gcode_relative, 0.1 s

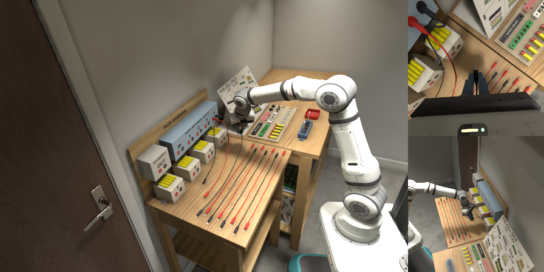R 507 -372 139, 11 -33 -94, -95 -33 0, 10. Base. Camera 454 681 821, 18 -81 -55, -98 -14 -12

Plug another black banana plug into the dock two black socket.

G91 G1 X-0.1 Y-9.0 Z1.8 A0.0 B0.0 C4.4 S0.4
